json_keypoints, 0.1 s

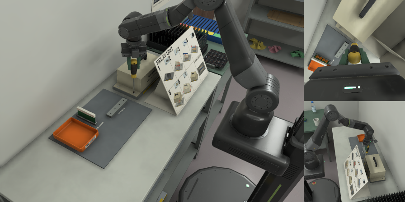R 635 21 194, -1 0 -100, -72 -69 0, 31. Base. Camera 74 901 934, 34 -66 -68, -87 -50 5
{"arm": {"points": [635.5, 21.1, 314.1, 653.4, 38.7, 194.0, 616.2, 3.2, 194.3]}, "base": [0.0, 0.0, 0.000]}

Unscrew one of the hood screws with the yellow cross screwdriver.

{"arm": {"points": [635.7, 22.3, 312.4, 641.5, 42.6, 192.4, 627.6, 2.9, 192.3]}}
